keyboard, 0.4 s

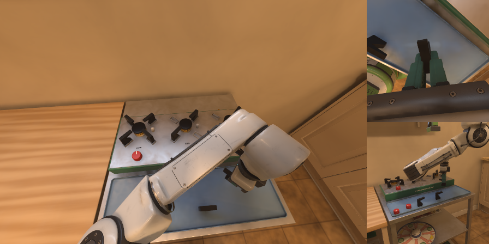R 171 441 88, 1 100 -1, 63 0 78, 14. Base. Head 10 54. Camera 1329, 0 81 59, 100 0 0

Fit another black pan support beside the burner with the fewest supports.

> a56 r25 w96 x14
